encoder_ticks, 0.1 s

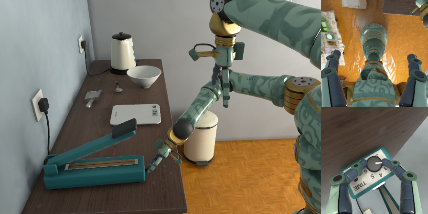R joints 85 58 -105 102 41 -22 -6, 506 -167 30, 66 39 -64, -5 87 48, 17, tips 0 -15 97, 0 14 97. L joints 156 13 -115 76 -34 99 -35, 358 15 400, 0 0 -100, 0 -100 0, 83, tips 0 50 96, 0 -49 97. Torso joints 311. Camera 505 502 643, -5 -87 -49, -100 6 0
3010,2709,858,3205,2519,1802,1979,17,0,-15,97,0,14,97,3820,2195,743,2912,1666,3179,1646,83,0,50,96,0,-49,97,311

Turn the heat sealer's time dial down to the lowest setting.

3032,2686,850,3232,2475,1683,1972,2,0,-8,95,0,7,95,3820,2195,743,2913,1666,3179,1646,83,0,50,96,0,-49,97,311
